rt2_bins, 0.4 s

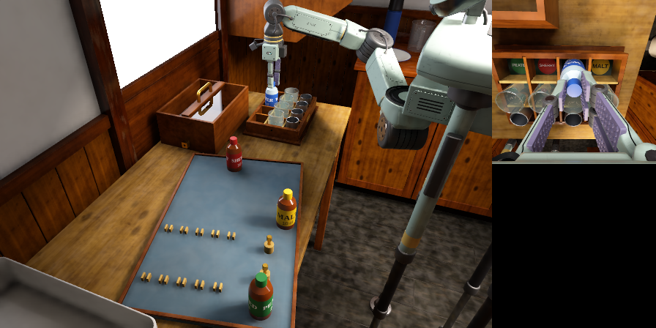R 720 -122 139, -1 -1 -100, 22 -98 1, 20. Base. Camera 120 952 665, 45 -67 -59, -83 -55 -1

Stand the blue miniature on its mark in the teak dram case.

0 128 128 116 128 128 128 224 128 128 128
